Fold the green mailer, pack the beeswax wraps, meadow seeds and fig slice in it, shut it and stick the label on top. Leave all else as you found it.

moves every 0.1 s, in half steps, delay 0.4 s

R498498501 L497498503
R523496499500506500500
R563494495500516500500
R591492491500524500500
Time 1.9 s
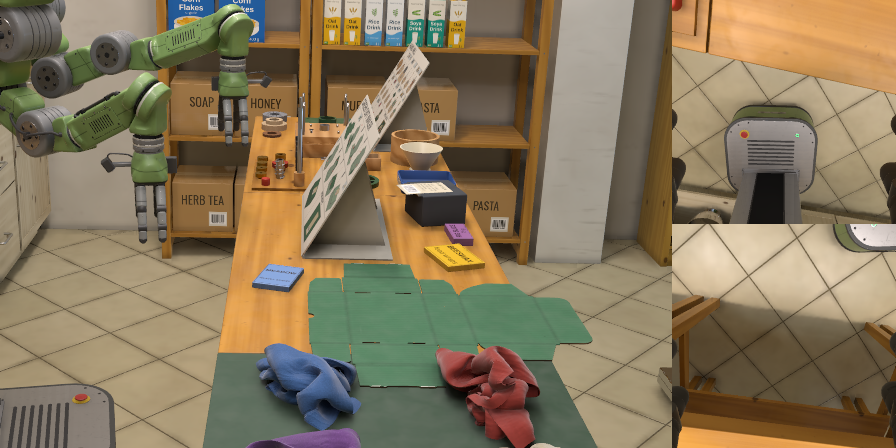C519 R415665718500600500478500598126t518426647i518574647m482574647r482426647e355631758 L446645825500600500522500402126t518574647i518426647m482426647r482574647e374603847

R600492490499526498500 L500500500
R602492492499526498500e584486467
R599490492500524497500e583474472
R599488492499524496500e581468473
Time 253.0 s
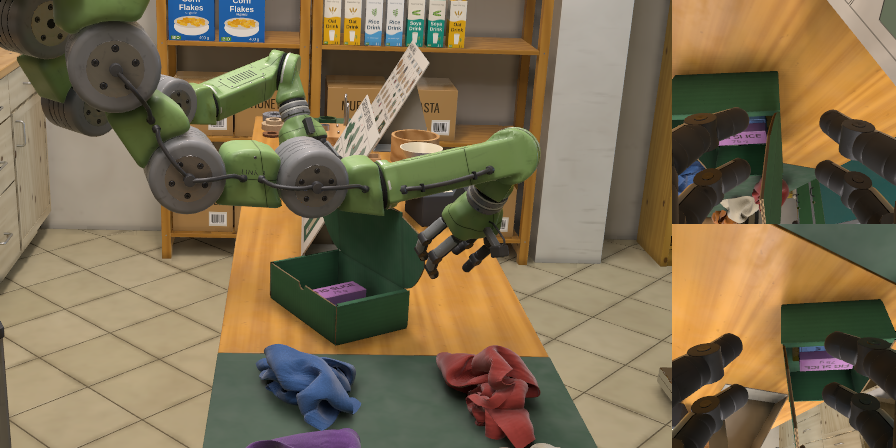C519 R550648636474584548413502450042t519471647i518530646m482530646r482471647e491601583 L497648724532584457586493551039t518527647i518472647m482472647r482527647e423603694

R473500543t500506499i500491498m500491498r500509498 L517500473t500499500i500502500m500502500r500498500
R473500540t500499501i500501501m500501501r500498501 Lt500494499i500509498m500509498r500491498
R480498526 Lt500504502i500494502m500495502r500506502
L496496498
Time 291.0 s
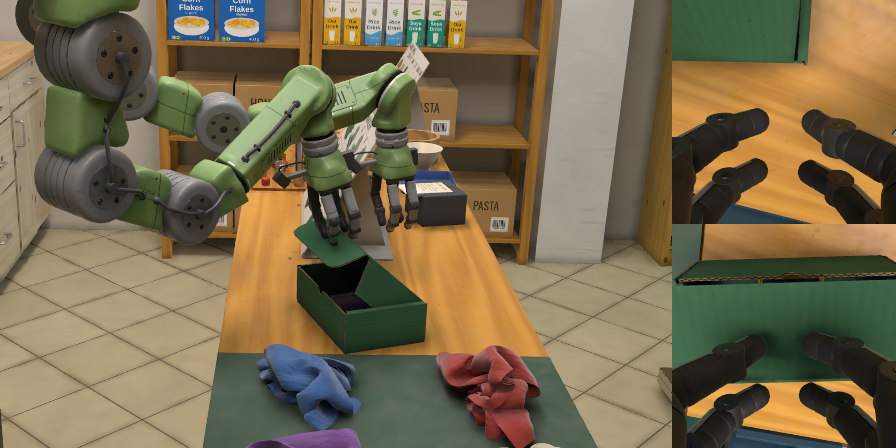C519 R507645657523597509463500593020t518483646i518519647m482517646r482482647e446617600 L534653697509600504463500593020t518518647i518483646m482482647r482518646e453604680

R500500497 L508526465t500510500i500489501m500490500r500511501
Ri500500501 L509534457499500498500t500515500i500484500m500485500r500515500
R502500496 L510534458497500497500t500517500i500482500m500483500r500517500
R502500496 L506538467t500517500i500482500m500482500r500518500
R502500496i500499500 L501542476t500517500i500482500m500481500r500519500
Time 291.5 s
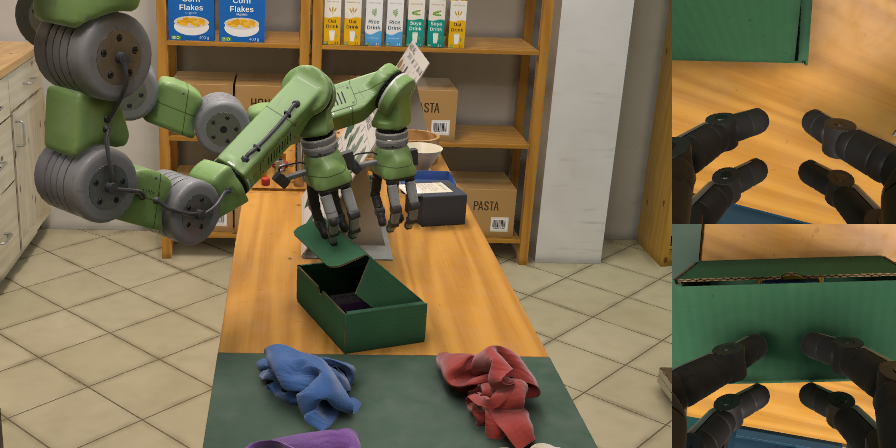C519 R507645658523597509463500593019t518483646i518518646m482517646r482482647e446617600 L535655695509599503463501593025t518521647i518480647m482480647r482520647e454605678

R502502496 L499542483499500498500t500517499i500482499m500481499r500519499
L496542488t500513499i500486499m500486499r500514499
R500502497i500498499 L494536492
R499502496 L492528494t500503500i500496500
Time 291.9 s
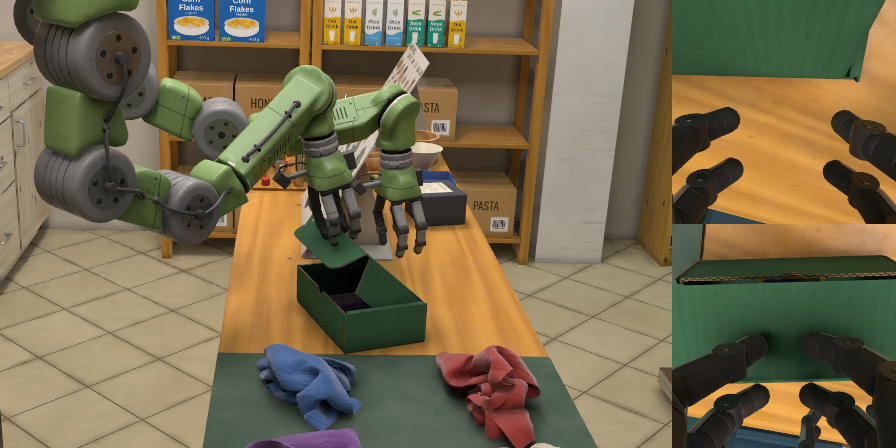C519 R507645657522597509463500593021t518483646i518519647m482517646r482482647e446617600 L536662688510599502463502593062t518539647i518462647m482462647r482538647e454606676

R496506495500500497500i500498499 L495514497
R491512495502500493500
R487520493508500481500
R484522493513500469500t500499500i500499500
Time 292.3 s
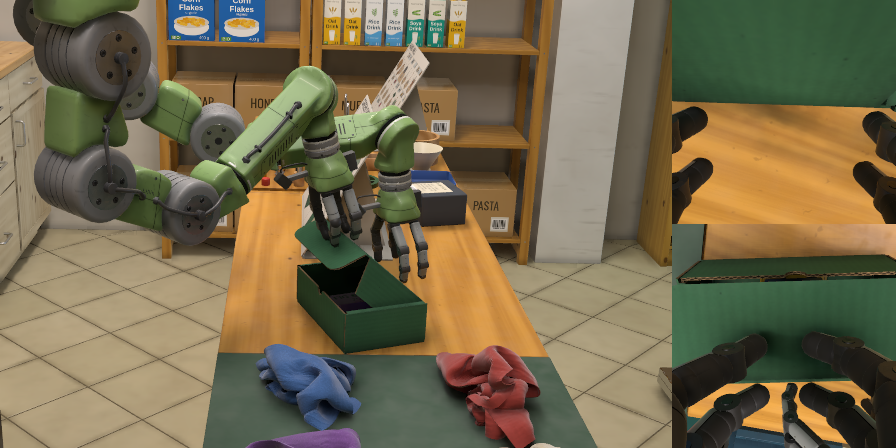C519 R507645657522597509463500593020t518483646i518519647m482517646r482482647e446617599 L536671685511599502463502593098t518557646i518443646m482443646r482557647e452609674

R485522494515500465500
R489518496513500469500
R495516497510500474500t500499501i500500501
R497516500509500480500
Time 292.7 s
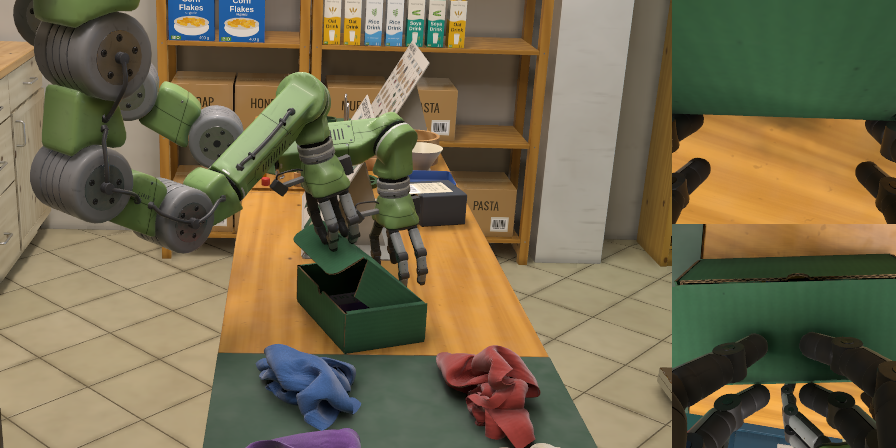C519 R506648656531594512463500593018t518483646i518518646m482517646r482482646e439624594 L536673685511599502463503593100t518558646i518442646m482443646r482557646e452609674

R500514500507500484500
R500512500504500489500
R503510500502500493500 Lt501499500
R504510502t501499500i500501500
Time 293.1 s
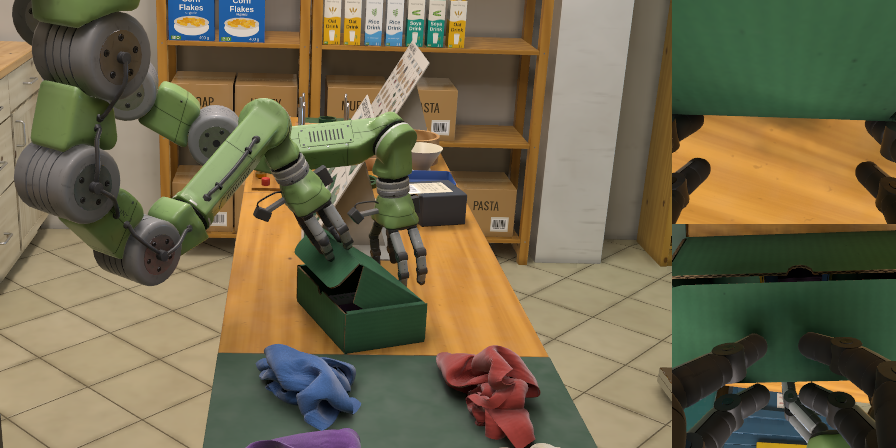C519 R505651655548586519463500593018t518483646i518517646m482517646r482482646e432630587 L536673685511599502463503593099t518558646i518442646m482443646r482557646e452609674

R507512502
R507512502i500502501
R502514499502500493500
R496516498504500489500t499499500i500503502
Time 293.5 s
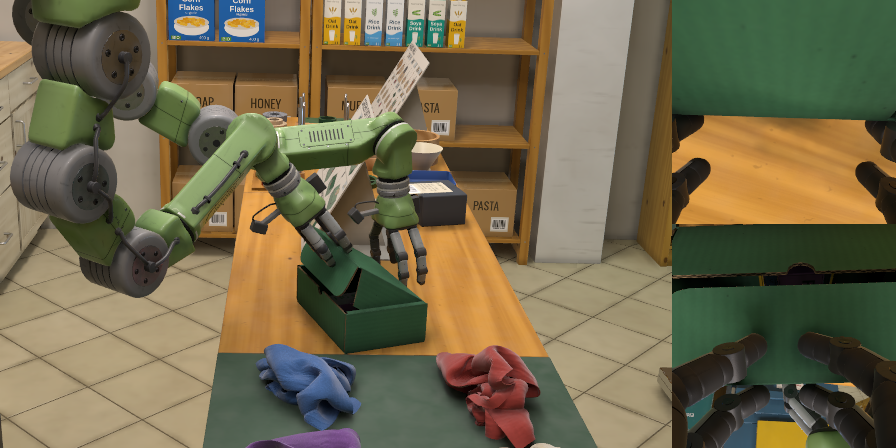C519 R505653655555581522463500593018t518482647i518517646m482517646r482482646e429632583 L536673685511599502463503593099t518557646i518443646m482443646r482557646e452609674

R493518498507500487500t499500500
R493518498506500485500i500504502 Lt500500501
R493520498506500485500t500501500
R493518498506500488500i500505502
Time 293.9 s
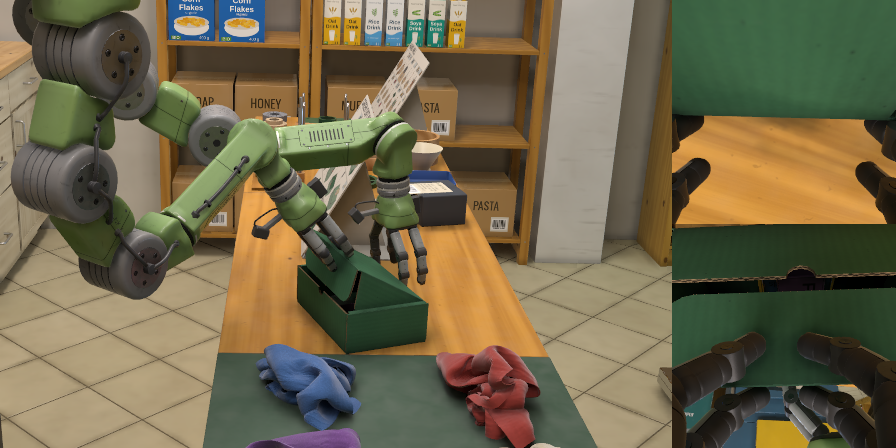C519 R506655655556580522463500593018t519482647i518516646m482517646r482483646e429633583 L536673685511599502463503593099t519557646i518443646m482443646r482557646e452609674

R496512498504500492500 Li500500501
Rr500499500
Ri500505502m500501500
Ri500506502 Lt499500499
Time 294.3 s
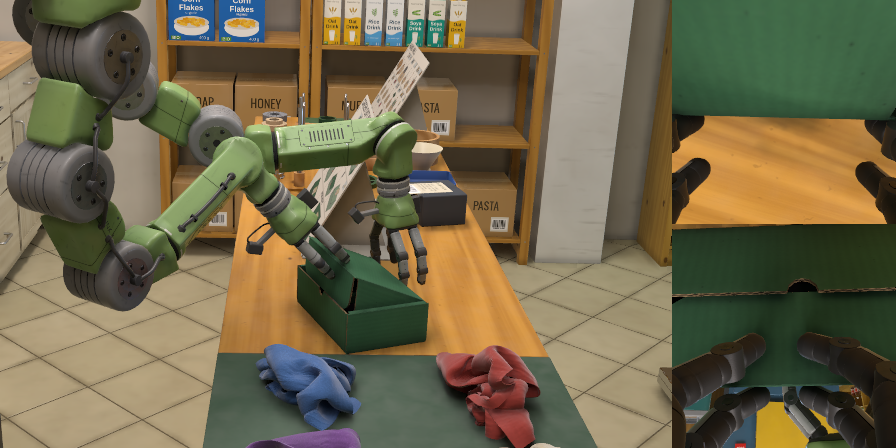C519 R504658655563573525463500593018t519482647i518516646m482517646r482483646e425635577 L536672685511599502463503593099t519558647i518443647m482443646r482557646e452609674

R501500502500502500500r500499501
R498504501496502511500 Li500500499
R497508500492500522500i500506503r500498501
R497510500488500530500 Lt501500500i500499499
R496512501487500534500
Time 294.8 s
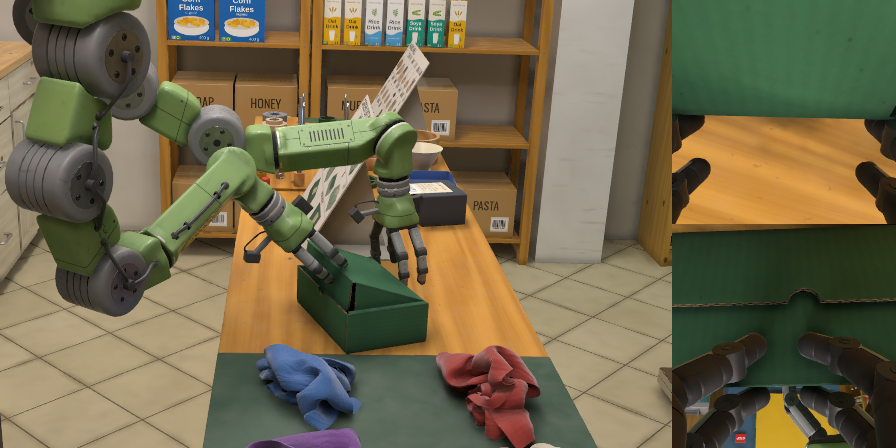C519 R504660655566571526462500593018t519482647i518517646m482518646r482483646e423635575 L536672685511599502463503593099t518558647i518443647m482443646r482557646e452609674

R493516501485500535500i500502500
R494518499485500535500i500497498
R494518499487502531500i500496498 L496498498500500500500i500499500
R495518497490502526500
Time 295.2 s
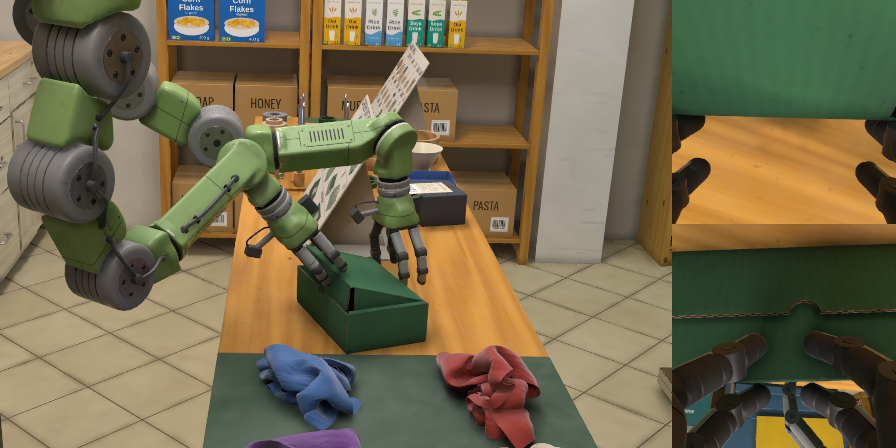C519 R503662654553582521463500593023t519482647i518522649m482518646r482483647e428633582 L536673685511599502463503593099t518558646i518443647m482443646r482557646e452609674

R496516498494500518500i500498499
R496514498496500511500 L497498500
R496514498498500507500
R496514498
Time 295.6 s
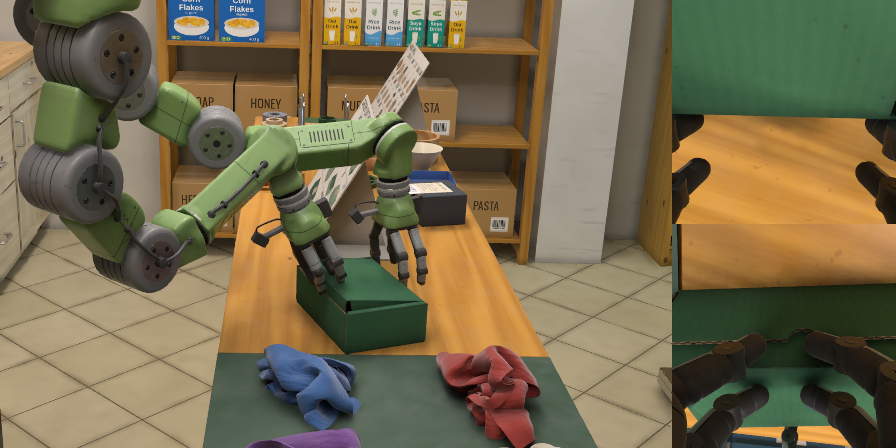C519 R502665654535593514463500593021t519482647i518520647m482518646r482482647e434631588 L536673685511599502463503593099t519558646i518442646m482443646r482557646e452609674

hold
hold
R500500500
Rr500499500
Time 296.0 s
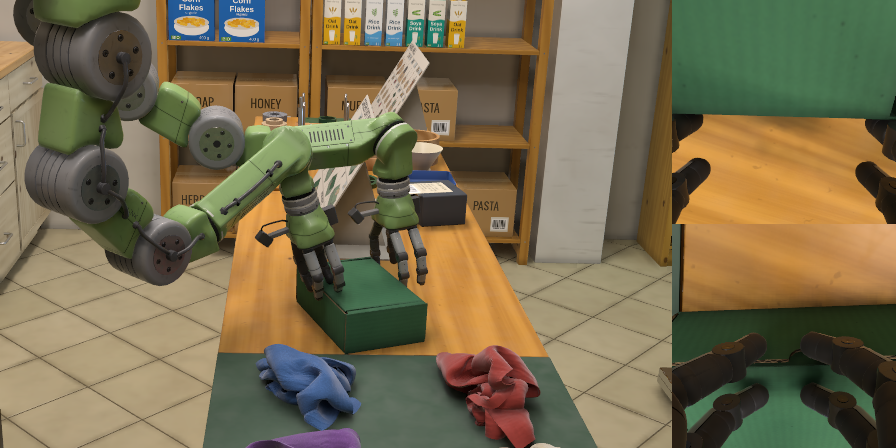C519 R501669654526596510463500593020t519482647i518518646m482518646r482482647e437630591 L536673685511599501463503593100t519558646i518442646m482443646r482557646e452609674

R499494498t500497500i500503500m500503500r500497500 L497492503t500497500i500503500m500504500r500497500
R494468489t500491500i500508500m500508500r500490500 L497464515t500491500i500509500m500509500r500491500
R491440476i500508500m500508500 L494430531t500488500i500512500m500513500r500488500
R494430464i500506500r500494500 L482414541i500512500m500513500r500488500
R499432454r500499500 L465416546t500495500i500512500m500513500r500488500
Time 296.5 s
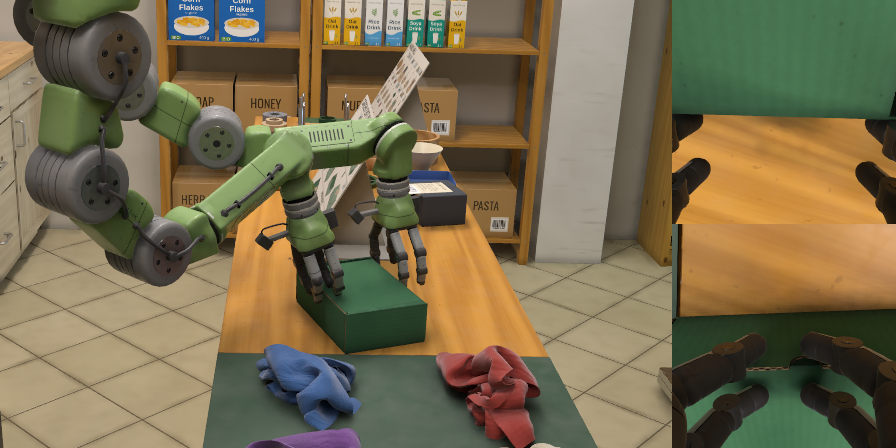C519 R501670654525596510463500593020t519482647i518518646m482518646r482481647e437630591 L536673685511599502463503593100t519557646i518442647m482443646r482557646e452609674

R502434449 L447432549500500503500t500496500i500512500m500512500r500488500
R504440451 L432450550499500506500t500495500i500512500m500512500r500488500
R503460469 L418474548t500493500i500512500m500512500r500488500
L410490545499500506500t500490500i500512500m500512500r500488500
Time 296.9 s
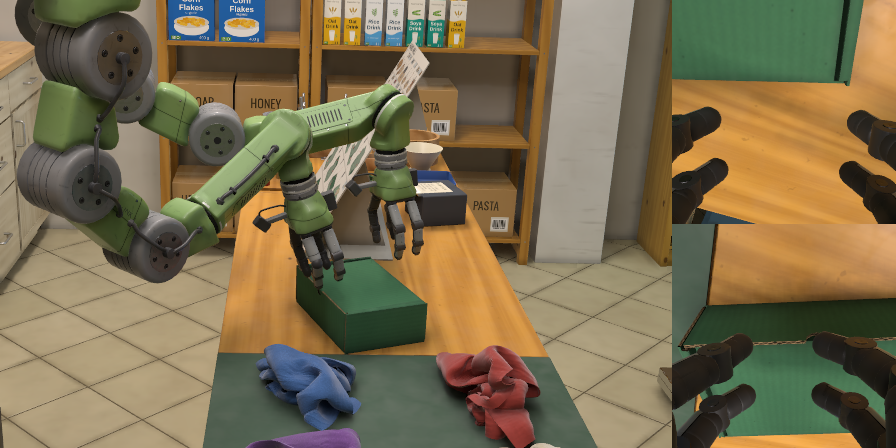C519 R500657647526596511463499593037t519473647i518526646m482526646r482473647e435627588 L532657693511599501463503593073t519545646i518457646m482459646r482543646e450609678

L406500543499500508500t500488500i500512500m500511500r500488500
L406500543499500508500t500488500i500506500m500505500r500495500
L406502543499500508500t500488500i500505500m500504500r500495500
L405502541499500508500t500495499i500508498m500508498r500492498
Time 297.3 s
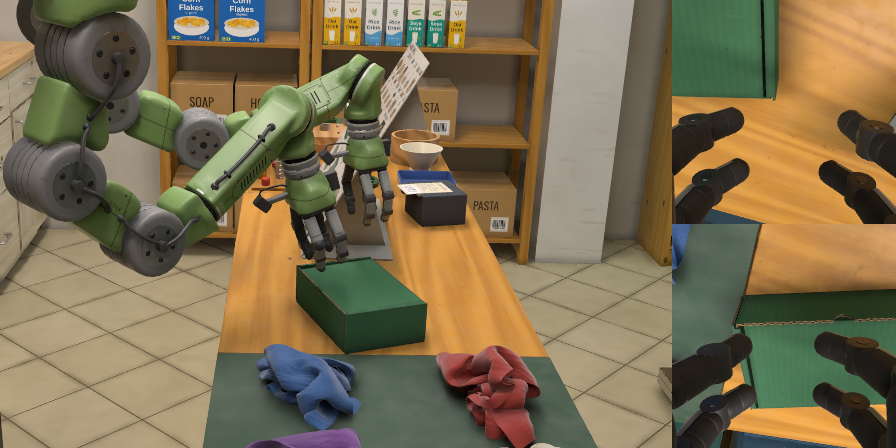C519 R501649640525596511463499593037t519473647i518527647m482527646r482473647e435624586 L519650702510599501463503593054t519539646i518469647m482471646r482530647e444612681

L406502540499500508500t500485494i500527489m500527489r500473489
L406502540499500508500t500497500i500501500m500500501r500499500
L406502540501500507500t500493499i500506498m500506498r500494498
L412502538501500507500t500504503i500487505m500488504r500512504
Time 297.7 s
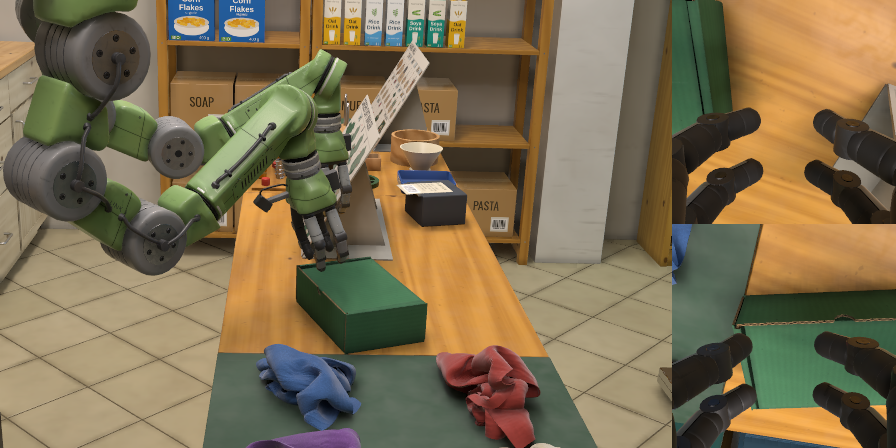C519 R501649640525596510463500593037t519473647i518527647m482527646r482473647e435624586 L500650711506600500463502593030t519524646i518478647m482479646r482521647e432617684

L442500524i500492503r500508503
L476500509t500503502m500491503
hold
Le493456495
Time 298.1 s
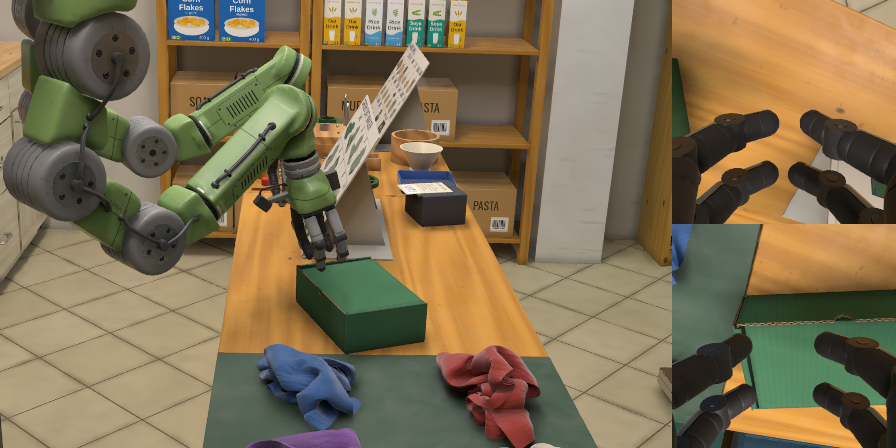C519 R501649640525596510463500593037t519473647i518527647m482527646r482473647e435624586 L481651720502600500462501593011t519516645i518489643m482490644r482510643e419617684

Lr500501500
hold
R497498497
R497498497 Le492456494
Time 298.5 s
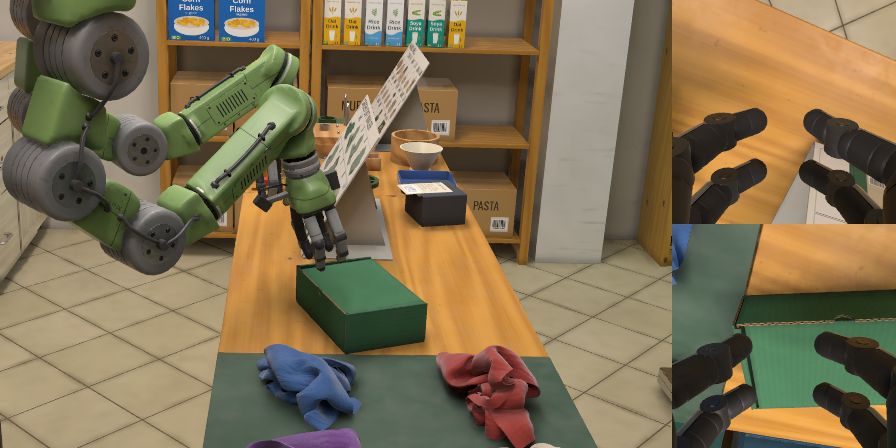C519 R501649640525596510463500593037t519473647i518527647m482527646r482473647e436624587 L476651722500600500462500593022t519519647i518481646m482481647r482518647e415617684

R497498497 L499496498
hold
hold
hold
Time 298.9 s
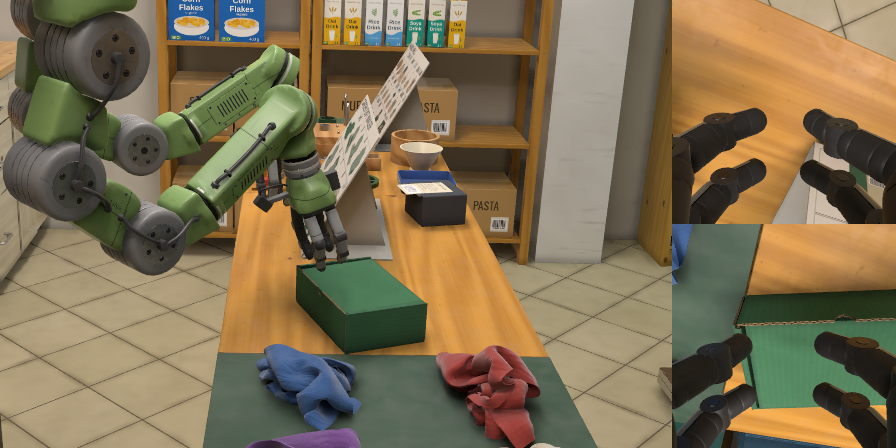C519 R501649640525596510463500593037t519473647i518527647m482527646r482473647e435624586 L476651722500600500462500593022t519519647i518481646m482481647r482519647e415617684

hold
R502500496499498498500
R509500492498496494500
R517502489495496491500
R523502487493494488500
R530504483489490486500
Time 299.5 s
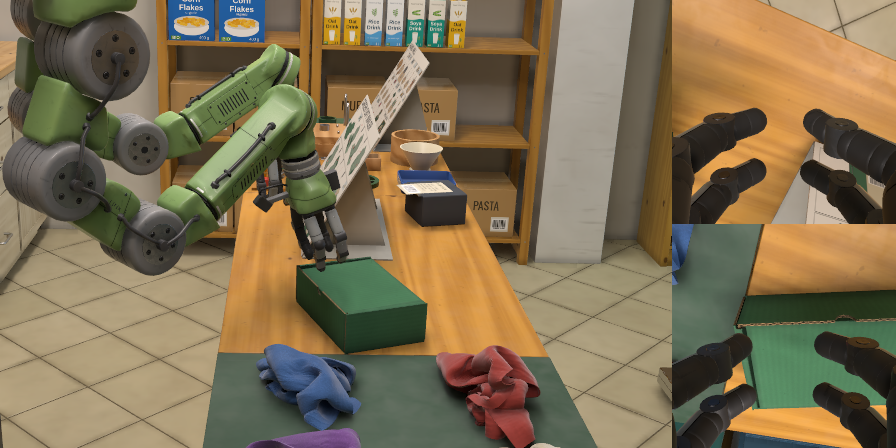C519 R501649640526596510463500593037t519473647i518527647m482527646r482473647e435624586 L476651722500600500462500593022t519519647i518481646m482481647r482519647e415616684

R538502480488488482500
R544500477485486479500
R551498477483484475500e499502498
R557496475480482472500e497502497
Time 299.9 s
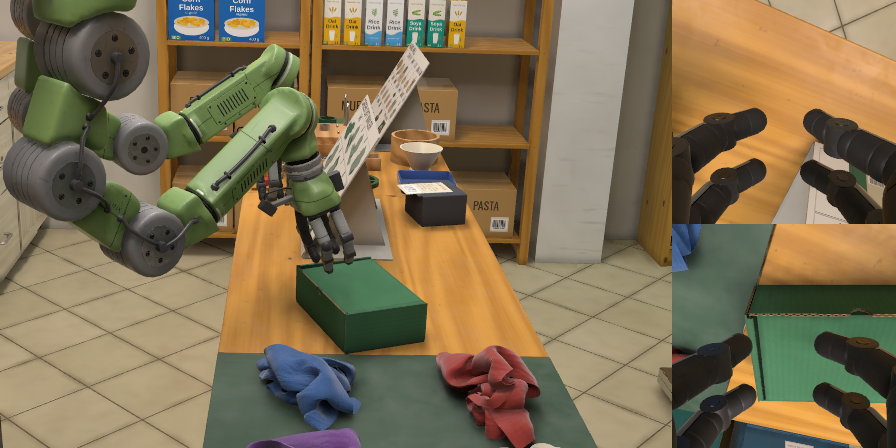C519 R505649638532595507459507591037t519473647i518527647m482527646r482473647e435625586 L476651722500600500462500593022t519519647i518481646m482481647r482519647e415616684

R560494472478480469500e496504495
R563490472473476467500e496508495
R567484474471474464500e496506495
R569480477470472463500e495506494
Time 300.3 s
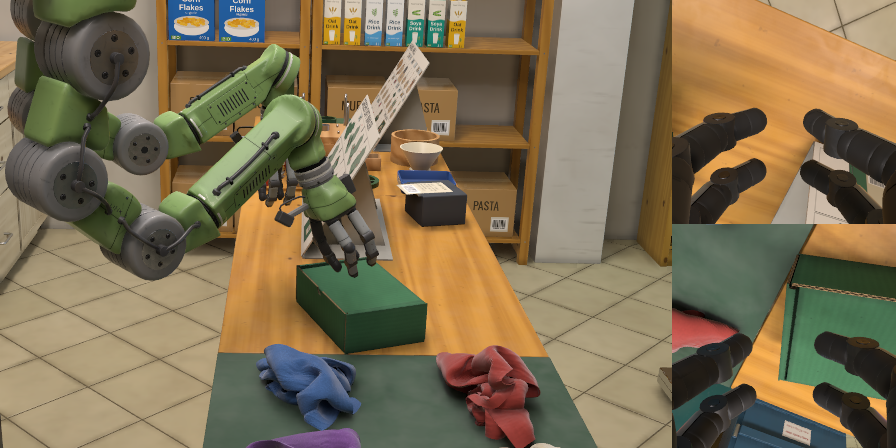C519 R516649633545589501452524584037t519473647i518527647m482527646r482473647e435626586 L476651722500600500462500593022t519519647i518481646m482481647r482519647e415616684

R569474483466470461500
R567470487463468461500
R563466492460466458500
R558462499459466456500
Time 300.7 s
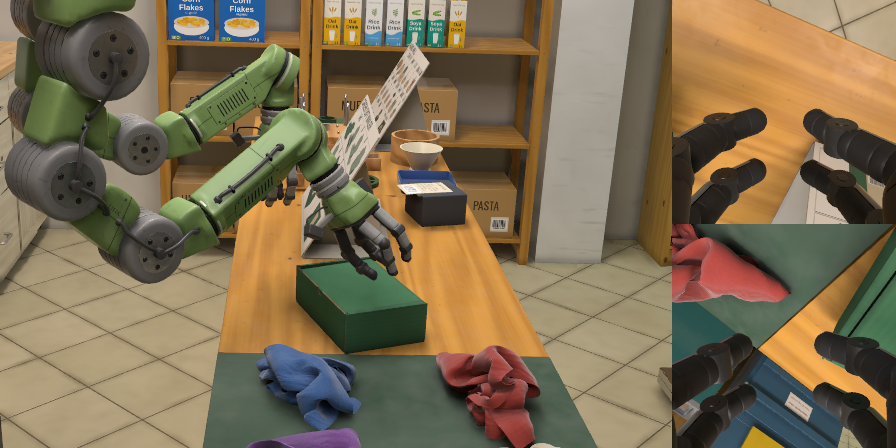C519 R528647628562578494447547571037t519473647i518527647m482527646r482473647e435627585 L476651722500600500462500593022t519519647i518481646m482481647r482519647e415616684

R553458508456464456500
R547456516453462455500
R537458527452460454500
R526460535451460452500
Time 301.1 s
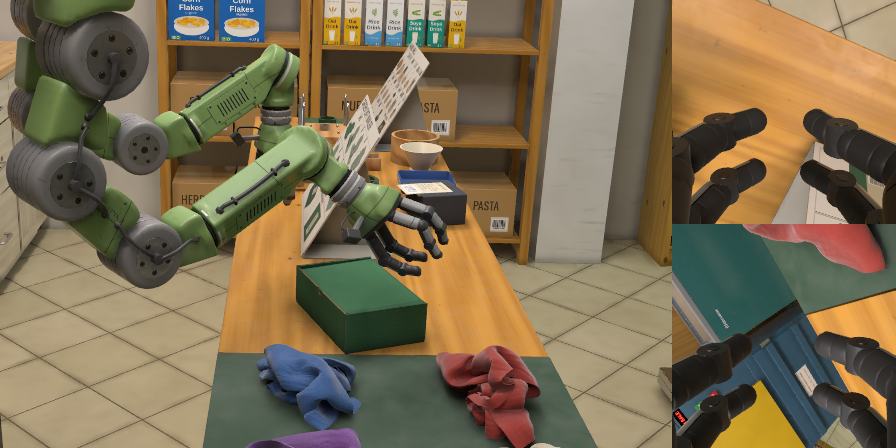C519 R544641626582557493451576542037t519473647i518527647m482527646r482473647e434628584 L476651722500600500462500593022t519519647i518481646m482481647r482519647e415616684

R514462543451458452500
R503468552450456451500
R488476559450456451500
R475484564450456451500
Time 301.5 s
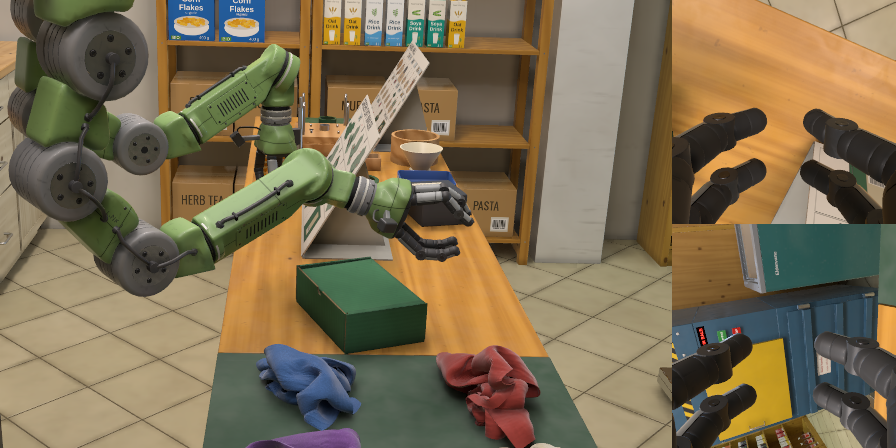C519 R554632629596528503472596502037t519473647i518527647m482527646r482473647e434631582 L476651722500600500462500593022t519519647i518481646m482481647r482519647e415616684

R462492567448456449500
R449504567451454449500
R441512566451454449500
R440518556454454450500e502506496
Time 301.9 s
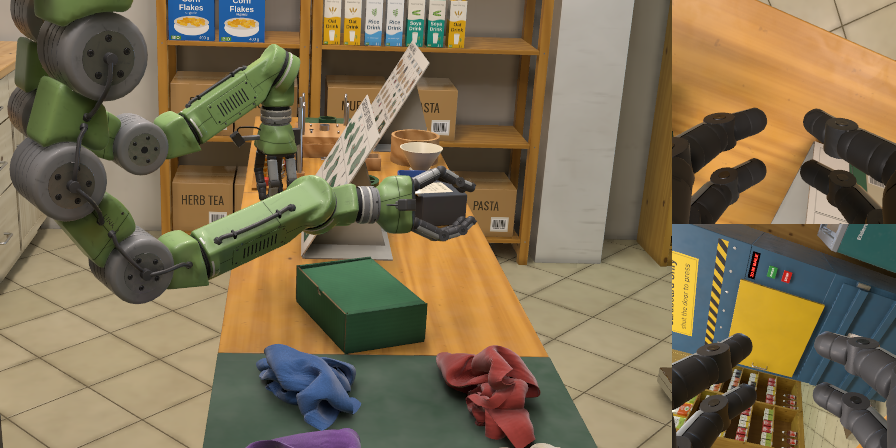C519 R555624642595498531515590460037t519473647i518527647m482527646r482473647e431633580 L476651722500600500462500593022t519519647i518481646m482481647r482519647e415616684

R453514541458458449500e514502501
R474510519461464446500e528498506
R500502497464470447500e544494510
R519496476467474447500
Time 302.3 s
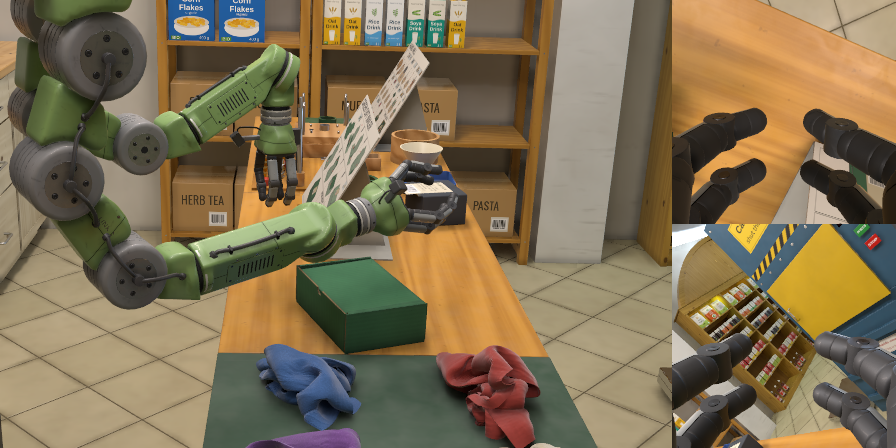C519 R546624656580485558553564444037t519473647i518527646m482527646r482473647e430634579 L476651722500600500462500593022t519519647i518481646m482481647r482519647e415616684

R530496458467478447500e565484504
R530500445467480450500
R526504437468482451500
R521512431468482454500
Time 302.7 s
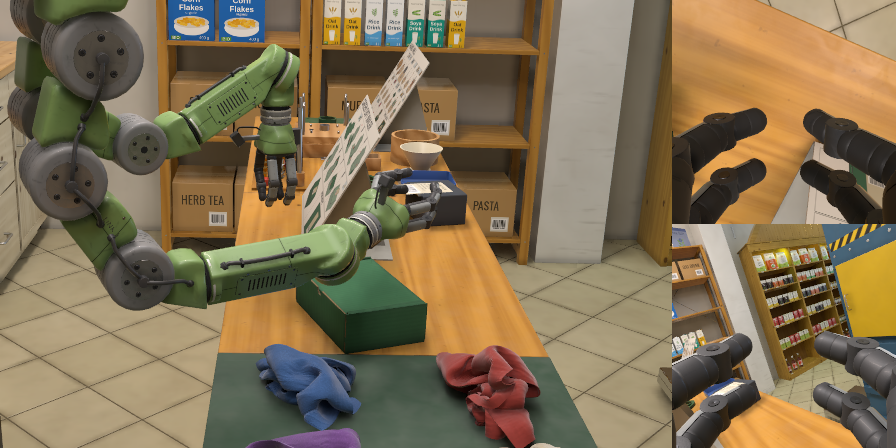C519 R540626661556480581583522448037t519473647i518527646m482527646r482473647e435634580 L476651722500600500462500593022t519519647i518481646m482481647r482519647e415616684

R516514425467482457500
R511518419467482460500
R509520416470482463500
R505522414469482466500
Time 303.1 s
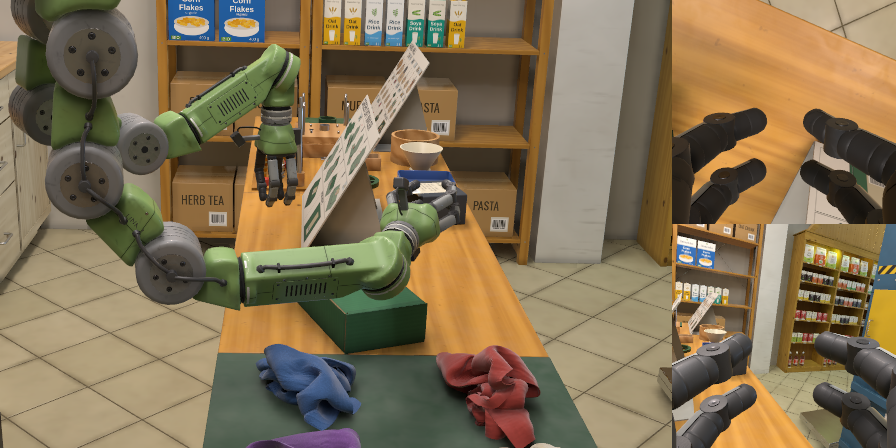C519 R546627652536483592590478461037t519473647i518527646m482527646r482473647e447631579 L476651722500600500462500593022t519519647i518481646m482481647r482519647e415616684

R501522412472484469500
R497524414472484472500
R494524417474484475500
R494520420477486478500 L497500500
